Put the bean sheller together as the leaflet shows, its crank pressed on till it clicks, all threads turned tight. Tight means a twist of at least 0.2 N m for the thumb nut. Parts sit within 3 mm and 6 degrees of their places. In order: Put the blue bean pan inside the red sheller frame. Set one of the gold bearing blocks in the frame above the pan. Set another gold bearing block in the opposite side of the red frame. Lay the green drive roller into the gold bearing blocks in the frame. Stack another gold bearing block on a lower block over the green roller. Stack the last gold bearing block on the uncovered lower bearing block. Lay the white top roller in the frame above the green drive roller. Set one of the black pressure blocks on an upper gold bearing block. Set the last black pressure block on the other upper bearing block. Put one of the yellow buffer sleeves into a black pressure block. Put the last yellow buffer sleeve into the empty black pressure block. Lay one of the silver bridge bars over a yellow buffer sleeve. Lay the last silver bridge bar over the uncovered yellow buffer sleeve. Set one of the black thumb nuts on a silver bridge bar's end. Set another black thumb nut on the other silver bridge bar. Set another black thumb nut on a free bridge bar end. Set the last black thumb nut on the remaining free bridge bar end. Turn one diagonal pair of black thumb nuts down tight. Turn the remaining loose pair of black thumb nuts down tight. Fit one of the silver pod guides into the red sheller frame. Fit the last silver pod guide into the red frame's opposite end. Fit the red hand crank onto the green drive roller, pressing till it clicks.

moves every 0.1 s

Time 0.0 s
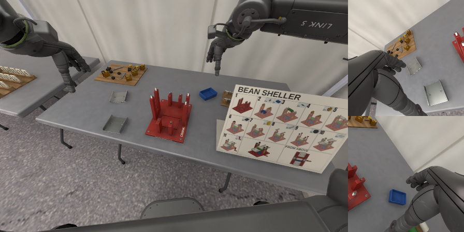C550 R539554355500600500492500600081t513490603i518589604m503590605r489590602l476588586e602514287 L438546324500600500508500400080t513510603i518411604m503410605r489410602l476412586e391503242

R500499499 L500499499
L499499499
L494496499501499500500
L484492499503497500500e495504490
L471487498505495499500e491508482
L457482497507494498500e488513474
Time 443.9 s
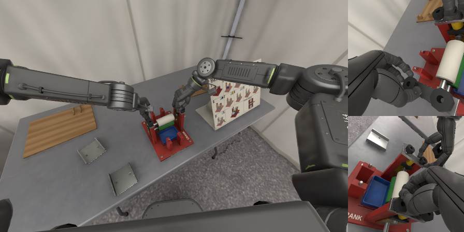C550 R512600345500600499403500477000t521551594i520552605m505550603r491536547l482535543e591545307 L471601338500600499491499400029t519478603i523440605m502435605r492467551l482467546e405525287

R506499500t499520484m499479488 Lt492509501i497497500m503501500l500500501
Rt499520483 Lt497501501i498501501m502504500r500499503l500500502
Ri495471485m499478487 Lr500500502
Rt500521482i495470485 L502500499500489501500t501497500
L502499499500474501500i500501500l500500501
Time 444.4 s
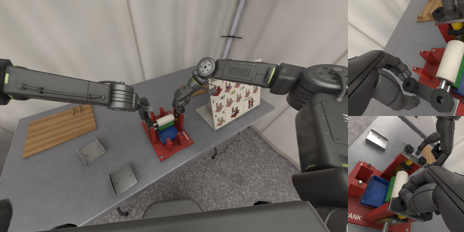C550 R512600345500600500403500477000t520552594i520553606m505550604r491536547l482535543e591545307 L471601337500600499493499400035t512485605i520437606m505437605r492466555l482468549e406525287

Rt499517486i495472487m499480488r500501499l500500499 L502499499500473501500
Rt497512491i496475490m499483491r500501498 L503499499e512498508
Rt496505495i497479493m499486493l500501498 Ll500499501e506497503
Rt495499500i498484496m500489496r500501498 L502499499500498500500
Rt494493503i498489498m500493498
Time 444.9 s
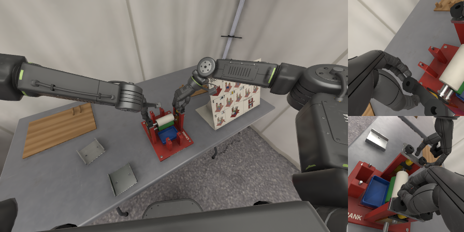C550 R512600345500600500403500477000t520549596i522552606m504551605r492537545l481536541e591545307 L471600337500600499516499401034t513484604i520438606m505437605r492466555l482467550e410524290

Rt496506496i495483494m501486494r500501500l500500501
Rt500521482i494474486m499477486r500500502l501499502
R502500500500500500500t502526477i494470483m498474483
Rt503524478
Rt503522480
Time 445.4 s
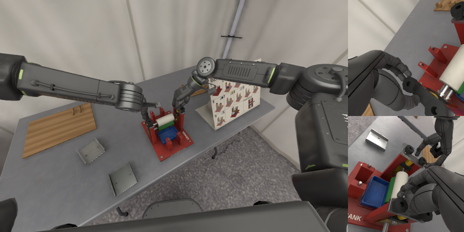C550 R511600345500600499403500477000t514557591i521547605m505548604r492537547l482535542e591545307 L471600337500600499516499401034t513484604i520438606m505437605r492466555l482467550e410524290

Rt504514488m499478486
Ri493476486
Rt504513490
R507493501t502503498i495484492m500486492r500499501l500500501 L503500501
R507488501t499479510i499501499m501501499r500499503l500498503 L504500502501500501500
R509483502t498459514i501515501m501514502r500497506l501498506 L504500503
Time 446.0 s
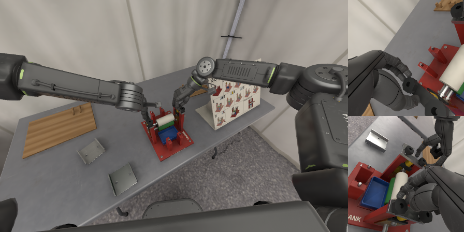C550 R512599345500600499403500477000t514557592i521547605m504548604r492536548l482535544e591545307 L471601338500600499516499401034t513484604i520438606m505437605r492466555l482467550e411524291

R510482503501500500500t498458512i501518500m502516501r500498507l500499504
R507487501501500500500t498467508m501514501l500500502 L502499500501500500500
Ri499508500m500506500r500500503l500500501
Rt500495500i498502500m500501500l500500501
Ri498499500m500499500
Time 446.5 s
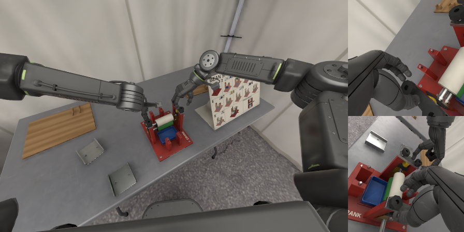C550 R513594346500600500403500477036t511516604i522564605m505564605r492534555l482534548e591543306 L471600338500600500516500401034t513484604i520438606m505437605r492466555l482467550e410524291

Rt501500500l500499502
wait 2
R500499499
hold
R500498498
R500498497
hold
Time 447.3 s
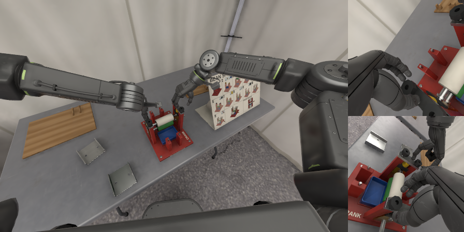C550 R513594345500600500403500477035t512515604i520563605m505563605r492534555l482533550e591543306 L471600338500600500516500401034t513484604i520438606m505437605r492466555l482467550e410524291

hold
hold
R498506499 L498500499
R496512499 L496501499
R494518499
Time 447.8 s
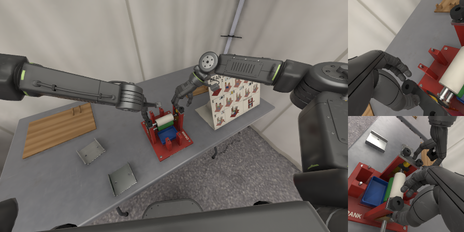C550 R512596345500600500403500477035t512515604i520563605m505563605r492534555l482533550e591543306 L470601338500600500516500401034t513484604i520438606m505437605r492466555l482467550e410524291

R494519499500496500500 L497500498500496500500
R496514499500478500500e479511511 L499500498500477500500e520491509
R498508499500459500500e466512516 L500499498500459500500e546478515
R499502499500460500500 L500499499500460500500e546476513
hold
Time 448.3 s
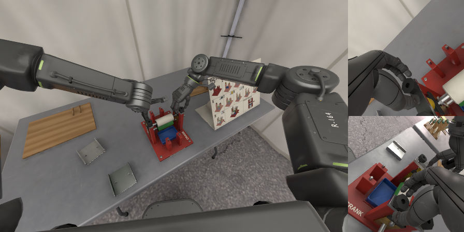C550 R511601345500600500417500444035t512515604i520563605m505563605r492534555l482533550e583547310 L470601338500600500549499413034t513484604i520438606m505437605r492466555l482467550e418520293

hold
R499498498500497500500
hold
Rt500502500i500498500m500497500 Lt500498500i500504500m500503500
Rt500505500i500496500m500495500 Lt500496500i500506500m500505500
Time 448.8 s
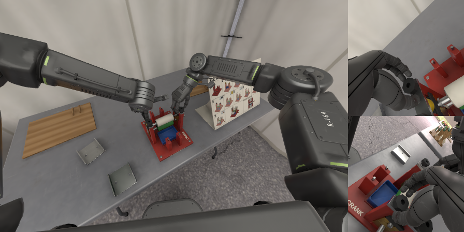C550 R511601345500600500420500440033t512516604i520562605m505562605r492534555l482533550e581548311 L470601338500600500554500416032t513484604i520439606m505438605r492466555l482467550e422518294

R500500499i500496500m500495500 Li500506500m500505500
Rt500504500i500496500m500495500 Lt500496500i500506500m500505500
Rt500504500i500496500m500495500 Lt500496500i500506500m500505500
Rt500499500i500496500m500495500 Li500504500m500505500
Ri500496500m500495500 Lt500496500i500501499m500505500
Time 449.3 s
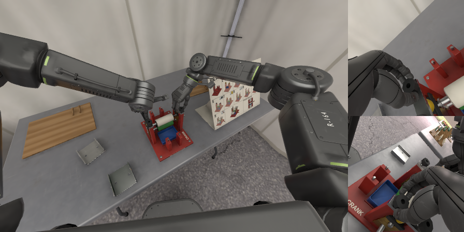C550 R511601345500600500420500440023t512520605i520556605m505554605r492534555l482533550e581548311 L470601338500600500554500416021t513479604i520445606m505445606r492466555l482467550e422518294

Ri500496500m500495500 Lt501490498i499507498m500505498
Ri500496500m500499500 Lt503470488i497518493m500514493r500500498l500500498
Rt500501500i500499500m500499499 Lt504463481i496522491m499518490l501500498
Rt502519496i499493498m499491496r500500499l501500499 Lt505462480i496522491m499519490r500500497
Rt504534487i497485494m499483492r500500497l501500498 Lt506459476i497525488m499521488l501500498
R500499498500503500500t506541478i496478490m499478488 L498499498500503500500t508456471i500528486m502523486r500500498
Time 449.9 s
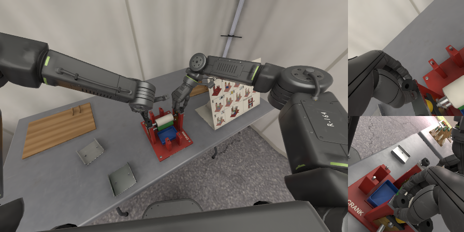C550 R511601345500600500420499440018t512522604i520554605m505552605r492534554l482533549e581548311 L470601338500600500554500416017t512476604i518446605m503446605r492466553l483467548e422518294

R500499498501520499500l501500498 L499499499500520500500t508455469i497528485m501524485r500500498l500500498
R500499499500537500500t505537480i497480491m499481489r500500498l501500498 L500499499500536500500t505460475i496524488m499521488r499500498l500500498
R500499498500536500500t506541476i496478490m499480488r500500498e526492488 L499499499500535500500t504462478i496522490m500519490r499500498
Rt509544472i496477489m499477486r500500498l500500498 L500499499501523500500t503458473i496524488m499521488r500500498l500500498e480506492
R500499499500510501500t513546469i497477488m498475484r500500498l500500498 Lt501456469i495528486m499522487r500499498
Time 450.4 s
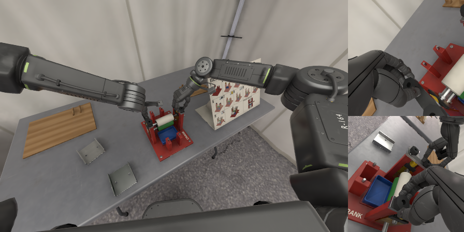C550 R511601345500600500405500470015t506523603i519551604m506551605r492534551l483533546e589546308 L470601338500600500524500403015t520475604i523447605m505448604r492466550l482467545e414519291

Rt515544472i497479490m498477485r500500498 Li493527486l500499498
Rm498476485r500500498l500501498
Rt516545469i495478489m499475484 L500499499500501500500t499457470r500499499
Rt515543472i494480490m499476485r499501498
Rt515543471i493479489l500501499
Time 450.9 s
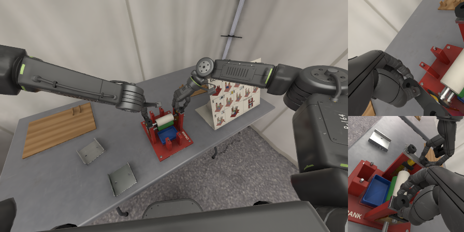C550 R511601345500600500404499473015t507524603i521551604m505551605r492534548l482534544e589546307 L470601338500600500520500402014t519475603i520447605m503448604r492465548l482466543e413519290

Rt516545469i494477488m499475484
R499498499500506500500r500501499 L500499499500506500500t498457470r500499499l500499499e493506499
R500498499500518500500l500501499 L500499499500517500500e481514495
R500498499500522500500 L500499499500522500500
R499498499500518500500 Lt496457471
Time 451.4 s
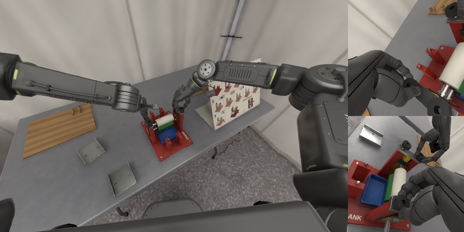C550 R511601345500600500401500488014t504524603i521550604m505551605r492535547l482535542e591545306 L470601338500600500505500400014t521474603i520446605m503450604r492464547l482465542e409522289

Rt519545468m499475483r500501500 L501499499500510500500
R500498499
L501498499
Rt521545467m499474483
hold
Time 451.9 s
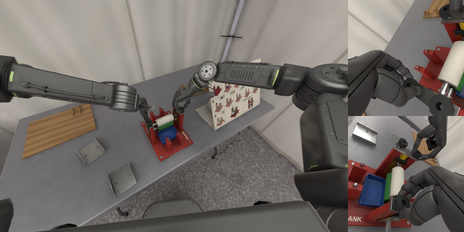C550 R511601345499600499400499493014t504524603i520550604m505551605r492536547l482535542e593544305 L470601338500600500500500400013t521474603i519446605m503450604r492464547l482465542e407523288

Rt518538479i496483492m499480488 Lt495463479i497522490m501516491
Rt507514497i498494498m500492497 Lt496487496i499508498m501505498
Rt500499500i501500500m500501500 Lt499500500i499499500m499500500
Ri503500500 Lt498501500i497498500m498499500
Rt501500500i501502500m500502500 Lt499501500i499498500m499498500
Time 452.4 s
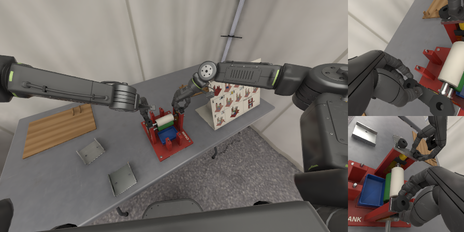C550 R511601345499600500400499493019t503521603i520552605m505553605r492536547l482535542e593544305 L470601338500600500500500400018t522477604i520444606m503448605r492464547l482465542e407523288

Rt501499500i500502500m500502500 Lt499502500i499498500
Rt502495500i500506500m500505500r500499501l500499501 Lt498506500i499495500m500495500r500501501l500501501
Rt506491500i500512500m500509499r500498503l500499503 Lt494509500i499493499m501490500r500502503l501502502
R500500499t507494501i500510500m500508500r500498505 L500500499t493506501i500495500m502488500r500502505l500501503
Rt506498501i500505500m500505500l501499505 Lt494503501m502494501l500501503
R500497499t504501501l500499503 L500498499t496500500m502499500l500501505
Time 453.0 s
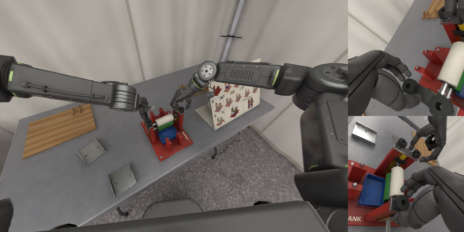C550 R511601345499600500400499493036t510514604i520564605m505563605r492534551l482534546e592544306 L470601338500600500500500400035t516485604i520437606m504436605r492466551l482466545e407523288

R500485499r500500502l500500503 L500485499t497499500m501502500r500500502
R500473499l500500501 L500473499
R500474499t501501500r500500502l500500501e498486499 L500473499r500500502
R500482498r500500502l500500501e499491499 Ll500500501
Lr500500502
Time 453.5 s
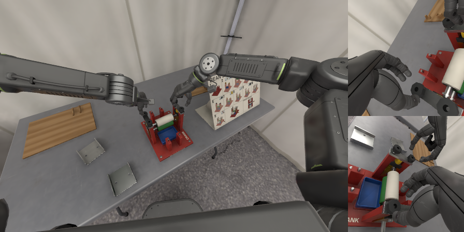C550 R511594345499600500400499493035t512516604i520563605m505563605r492534554l482533549e593540305 L470594338500600500500500400034t513484604i520437606m505438605r492466554l482467549e406520286

Rl501499501
Rr500500501
hold
R499500501501504499500t500502500m500499500 L502499495500504500500i500501499
R497500504501511499500t501508499i499497500m500496499r500500499 L505499489500511500500
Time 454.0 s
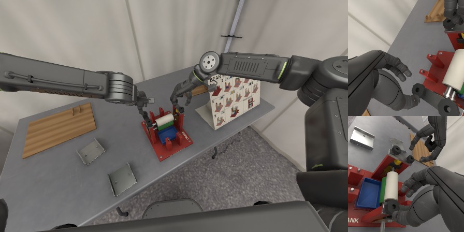C550 R511593345499600500400499493034t512516604i520563605m505563605r492534555l482532550e593540305 L470593338500600500500500400034t513484604i520437606m505438605r492466555l482467550e406519285

R495500507500518500500t500502500i499500501m500499500r499500500 L508499484501518500500
R494499509500522500500t500499500i500499500 L510500480501522500500e490501492
R494499509500523500500r500500501 L511500479500524500500e490500492
R494499510500523500500 L511500478500524499500e491500492
R494499510501524500500m500501500 L511499479500524499500
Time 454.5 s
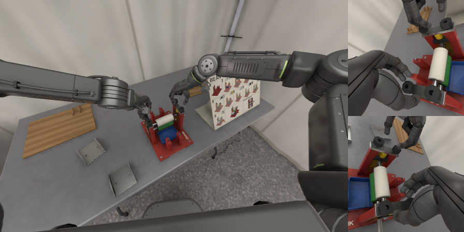C550 R509593349500600500402500518031t513518604i520562605m505561605r491533556l482532550e592535304 L473593332499600500475500403033t513484604i520438605m505438605r492466555l482467550e402520282

R494499510501524500500t500499500e489479500 L511499479500524499500
R494499510501524500500e487478500 L509499482500520500500
R494499509500524500500e484476500 L506500488500513500500
R495499510500524500500e483477500
R495499510500524500500e483483502
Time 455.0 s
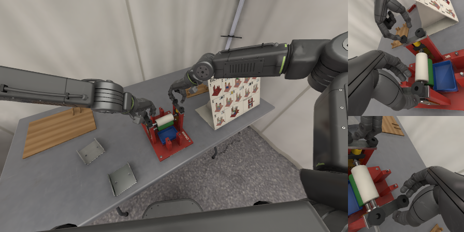C550 R507594353501600500413501549033t512517604i520562605m505562605r492533556l482532550e587527304 L477593326500600501450501414033t513484604i520438605m505438605r492466555l482467550e400520280

R494499510501524500500e485491503
R494499510501524500500e488497504
R495500508501520500500e489501505
hold
hold
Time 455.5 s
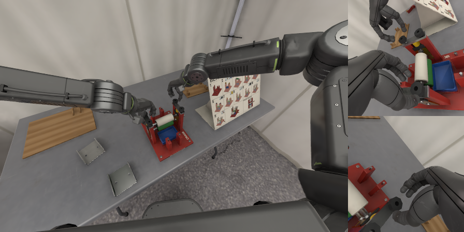C550 R505594358501600500433500574033t512517604i520562605m505562605r492533556l482532550e582524306 L477593325500600500449500414033t513484604i520438605m505438605r492466555l482467550e400520280

R499499500500502500500
hold
R500499499
R500500499 L500500499
R500505499 L501505499
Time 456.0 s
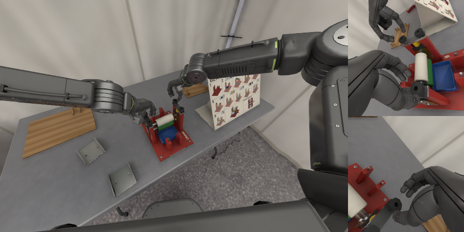C550 R505594358501600500435501576033t512517604i520562605m505562605r492533556l482532550e582524306 L477594325500600500449500414033t513484604i520438605m505438605r492466555l482467550e400520280

R500511499 L501511499
R499516499 L501516500
R499517500500497501500 L501517500499498500500
R499512500500481501500 L501512500499488500500
R499506499500463500500e515543506 L501506499500476500500
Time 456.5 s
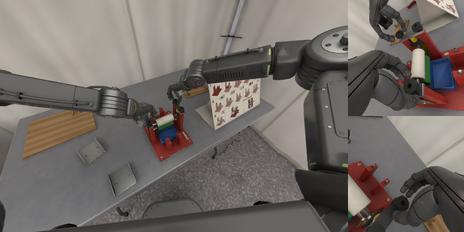C550 R504599358501600500428501569033t512517604i520562605m505562605r492533556l482532550e582528307 L477599326500600499454499411033t513484604i520438605m505438605r492466555l482467550e401523283

R500502499500446500500e515562508 L501502499500465500500
R502501499500436500500i500501500 L501500499501458500500i500499500
R502500499500430501500t500505500i500496500m500495500 L501500500500454500500t500495500i500503500m500504500e533495523
R501499499500427502500 L500499499500453500500e541489522
R499498497500438503500m500495500 L500499498500460501500m500504500
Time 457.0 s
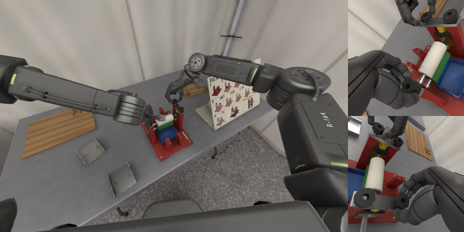C550 R504600358502600500401502489025t512520604i520558605m505558605r492533556l482532550e581549311 L477600325501600499510499401027t513480604i520440605m505441605r492466555l482467550e410523290

R499498497500459503500t500504500i500497500m500495500 L500499498501474501500t500496500i500503500m500504500
R499499497500489501500i500497500 L500499499501501501500t500496500i500503500m500504500
R499499498500516500500t500499500i500497500 L500499499500531500500t500501500i500503500m500504500e476502486
R499500499500535499500t500502500i500501501m500499500 L499499499500555500500i500503500m500499500
R499499499500545500500t501513497i499496499m500494498r500501498l500501499e529481489 L499499498500569500500t500498500i500499501m501500500
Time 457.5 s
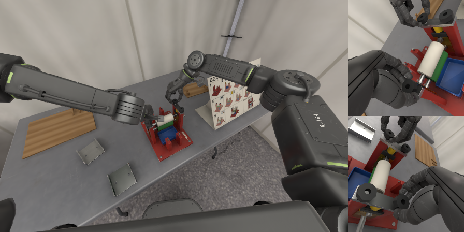C550 R504600358501600500401501488023t512520605i520556605m505555605r492533556l482532550e578551312 L477600325500600499490499401023t513480605i520444605m505444605r492466555l482467550e410522289

R500499499500546500500t503525492i498491497m500489495r500500497l500500498 L499500498500571500500t501485496i500503499m500505498r500500499l501500499e458513472
R500499499500543501500t504530488i498488496m499487494 L500499498501567499500t502475492i499509497m499511496r500500497l501500498e469510478
R500498498501539501500r500500498l501500498 L500499499501561498500t503471488i498513495m499515494e481506486
R499498498501537501500t505529488i499488496m499488495r500500498l501501498 L501498500501556498500t503473489i498513496l501500498e486518495
R499498498501536501500t506528489r500500498 L501498501502554498500i498513496m500515494r500500498l501500498e486538502
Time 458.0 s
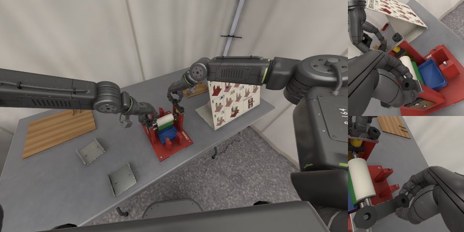C550 R504600358500600500410501544017t510524604i520554605m504552604r492534552l483533547e586541308 L477600325498600498417498444018t513476604i520445605m504445605r492466552l483467548e398525281

R499498499500536501500t506526490i498489496m500489495r500500498l500500498 L501498500501555499500r500500498
R498499499500540500500t506522492i498491497m500490496r500500498l500500498 L500498499500561498500t501472488r500500498l500500498
R499499499500544500500t506519494i498493498m501492497r500500498 L501498498500568498500t499474489i499511496m501511495r500500498l500500498
R499499499501547500500t506516495i499494499m501494498r500500498l500500498 L501498498500573498500t498476491i499511497m501510496r499500498e526531530
R499498499501546500500t504511497i500496499m500496498l500500499 L501498498500571498500t498483495i499507498m501507497r500500499
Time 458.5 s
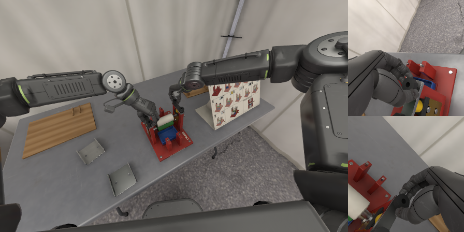C550 R505600358500600499448501586018t510523604i519554605m505553605r492534549l482533544e582530308 L477600326499600500404499526018t515476604i521445605m505446605r492467549l483467545e398542287

R498498499501534500500t501503499i500499499m499498499r500500501l500500501 L502498497499553498500t500495499i499502500m499503499r500500501l500500501
R498498499501517500500t499500500i500500499m499500500l500500501 L501498497499526499500t500501500i499500500m499500500e517505514
R498498499501492499500t500499500i500501500m499501500 L501498498500488500500t500501500i499499500m499499500
R499499498501472499500t501499500i500503500m500502500 L500499498500458501500t499501500i500498500m500498500e479486481
R500499498500459499500t502499500i500504501m500503500 L500499499500437501500t499501500i500497500m500497500
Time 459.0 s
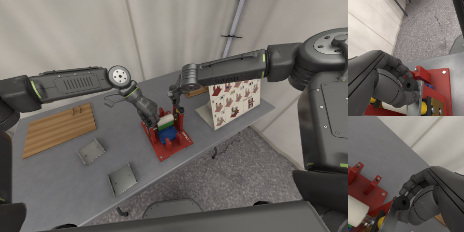C550 R504600358500600499452501588023t509520604i520556604m504555605r492533550l482533545e580529308 L477600325499600500406499533023t515480605i520443605m504444605r492467551l482467546e402543290

R500499499500454500500t502496500i500506501m500506500r500500501l500500501 L500499499500430500500t499504499i500495500m500495500r500500501l500500501
R500498500501456501500t503497500i500504501m501507500r500500502l500500503 L500499499500433499500t499504499i500497500m501496500r500500503l500500502e488460477
R500498500501459502500m501505500 L501498498501439499500t498503500m501497500l500500502
R501499500501462501500t502500500m501502500r500500502l500500503 L501498497500444499500t498501500r499499503l500500502e505462490
R501500499500463501500r500500502l500499502 L502498497500445499500r500500502e500487496
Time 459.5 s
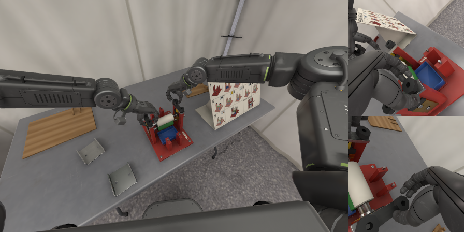C550 R504599358500600500412501548032t512517604i520561605m505562605r492533553l482533548e585536308 L477600325498600499414498449031t513483604i520439605m505440605r492466554l482467548e397528282

R501500499500463500500l500500501 L501499498500444498500t499499500l500500501
R500500499500460500500r500500502l500500501 L500498501502439499500r500500501l500500501
R500500498501456500500t500501500i500499500 L500498502502433499500i500501500m500501500l500500501
R500500498501452501500t500505500i500495500m500496500e474524511 L501497502502428499500t500495500i500505500m500505500e537498531
R501499498500451501500 L502497501503426499500e551492536
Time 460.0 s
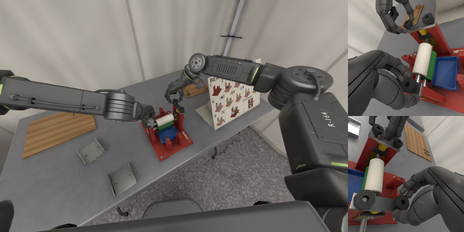C550 R504600358501600500400501492027t513519604i520558606m505560605r492533555l482533549e582548311 L477600325500600498483498401026t513481604i520442605m505442605r492466555l482467550e401530287

R500499499500460501500i500494500m500496500 L501497500503440500500i500505500m500505500
R500499499500475501500t500499500m500496500 L500498499502462501500t500496500i500504500m500503500
R499500499500498500500t500501500i500499500m500499500 L499499499501497501500t500498500i500501500m500501500
R499499498501521499500t501513497i499494498m500495498r500501499l501500499 L499500499500531501500t501487496i499505498m500506497r500500499l500500499e478501485
R500499498501537499500t502524492i498489496m500491496r500500498l501500498 L500500498500556501500t503476491i499510496m500511495r500500497l501500498
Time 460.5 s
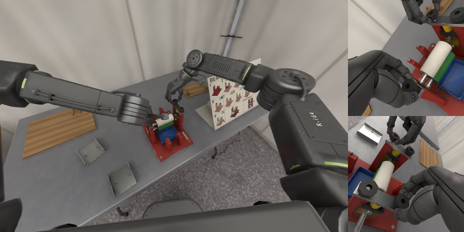C550 R504600358501600500403501477020t512521604i520554605m505554604r492534554l482533549e576550313 L477600325500600499506499400019t514477604i520446605m505445605r492466555l482467549e410528292

R500499498501546500500t503529489i498486495m500489495r500500497e530482489 L500499498500569500500t503472488i498513495m500513494e457503467
R499499499500546501500i498486495l500500498 L499499499500571500500t502474489l501499498
R499498499500543501500t506528489i498484494m499490496r500500498l500500498 L499499499500567499500t501474489i498513496m499514494r500500498l501500498
R499498499500540501500r500500498e508470493 L500499499501562499500r500500498e490491486
R499498499500537501500i498485495r500500498l500500498 L500499500501558498500r500500498l500500498
